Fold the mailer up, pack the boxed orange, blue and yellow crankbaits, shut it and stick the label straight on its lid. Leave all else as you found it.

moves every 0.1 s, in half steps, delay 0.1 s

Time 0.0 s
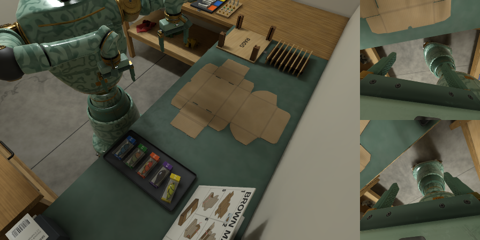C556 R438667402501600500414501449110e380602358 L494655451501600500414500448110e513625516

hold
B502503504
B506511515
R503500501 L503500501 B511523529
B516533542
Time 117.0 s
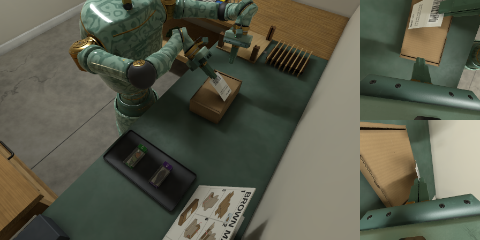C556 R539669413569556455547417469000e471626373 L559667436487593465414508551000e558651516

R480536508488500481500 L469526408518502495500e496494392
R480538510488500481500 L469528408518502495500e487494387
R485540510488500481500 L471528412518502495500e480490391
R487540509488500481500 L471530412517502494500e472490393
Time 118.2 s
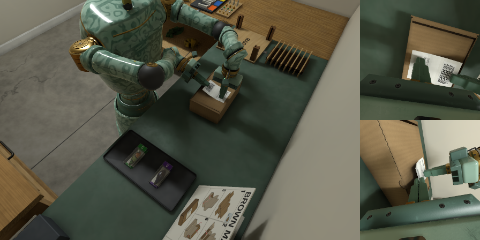C556 R534682416579534449529406481000e476633380 L548687402492599488416500554000e550653478

hold
hold
R500498500
R493498504502496504500
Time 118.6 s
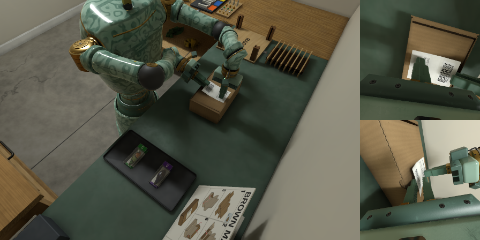C556 R533682416579534449528406481014e476634380 L548687402492599488416500554000e550653478

R481494512505488511500
R472494512509482518500
R469494505511480521500
R463490485512480523500
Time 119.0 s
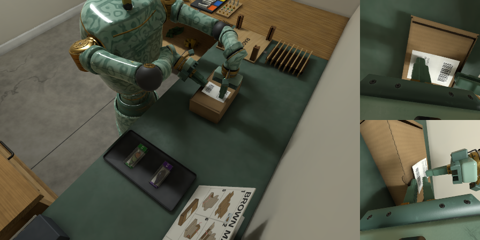C556 R529681418580544458539410480014e472631373 L548687402492599488416500554000e550653478

R455482456513480525500
R451474431511484526500 L496500505
R454466418510492524500 L485492510
R457460416508500520500 L473488518
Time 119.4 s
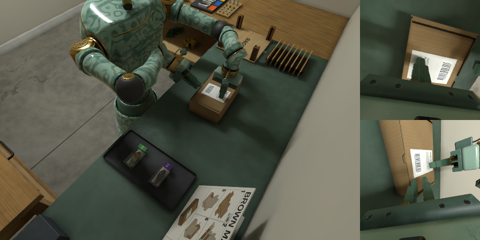C556 R520677407574561472557421479014e452626354 L547687403492599488416500554000e551653479

R458456414507504519500 L466492526
R459458411506506517500 L469504523
R462460412506508515500 L485514510
R472470431504508512500 L489508505
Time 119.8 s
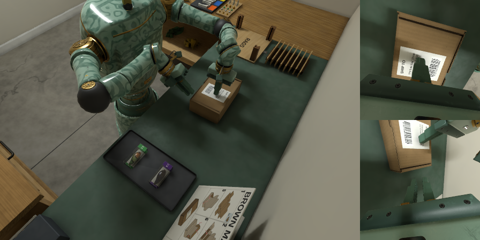C556 R511668388565572475566430473014e429622344 L541686407492599488416500554000e552653483

R488484468 L481492512
R497496495 L471488522
L461494529e506502515
L463504524
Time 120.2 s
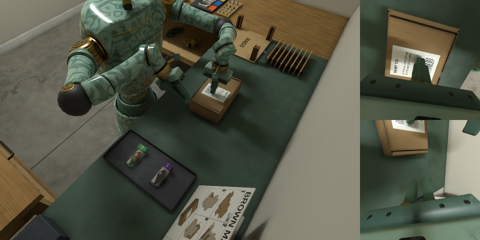C556 R508665382562574474568433471014e425621343 L537686410492599488416500554000e553653485

L481514512
L496494505
L501452502
L500438500
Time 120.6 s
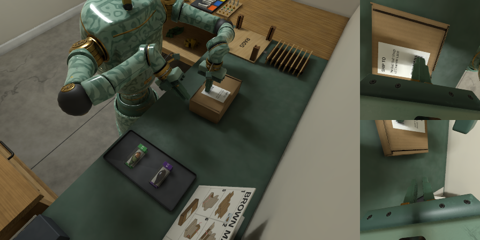C556 R508665381561574474568433471014e425621343 L533685412492599488416500554000e554650486

L498466501
L498492501
hold
hold
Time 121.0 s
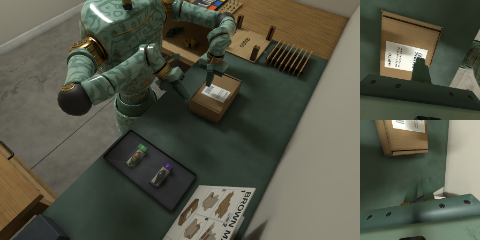C556 R508665382561574474568433471014e426621343 L533678412492599488416500554000e554647486

R498498501500500500540 L521486532496500500540
R500498500500500500540 L542474564489500501540
R502498504500500500535 L552468579487500502540e521508595
L552468579487498502521
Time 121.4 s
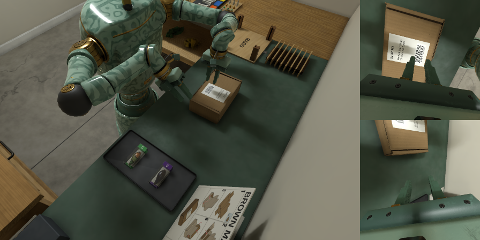C556 R508665382561574474568433471060e426621343 L539675421492598483416502554049e558647499

L553468576487498502500
L552468575487500502500
L553466576487500502500
L548470572489498501500
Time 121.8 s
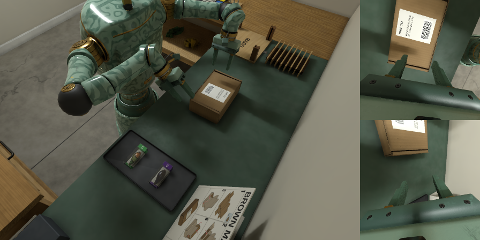C556 R508665382562574474568433470060e426621343 L550668437490596473415507553060e558647519

L529482544
L510492515498500501500
L500498500
hold
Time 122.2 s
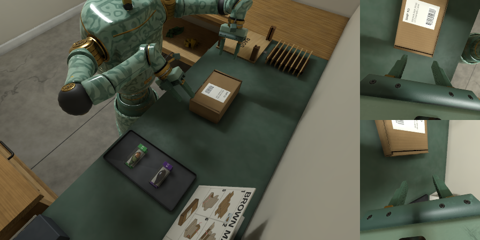C556 R508665382561574474568433470060e426621343 L556665445490594469415508552060e558647526

hold
hold
hold
hold
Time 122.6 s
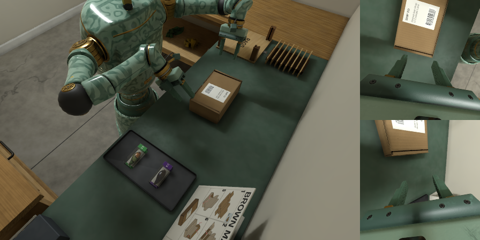C556 R508665382561574474568433470060e426621343 L556665445490595469415508552060e558647526

hold
hold
hold
hold
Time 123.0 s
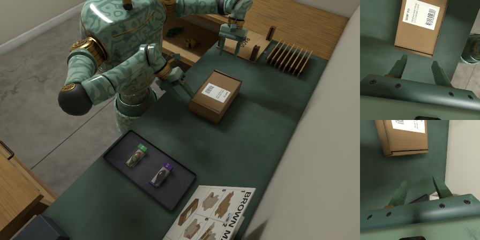C556 R508665382561574474568433470060e426621343 L556665445490595469415508552060e558647526

hold
hold
hold
hold
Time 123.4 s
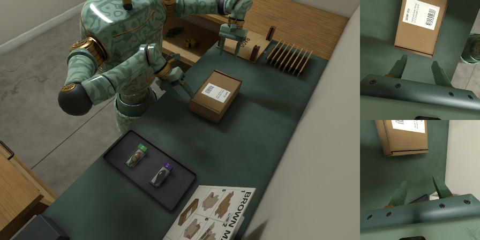C556 R508665382561574474568433470060e426621343 L556665445490595469415508552060e558647526

done
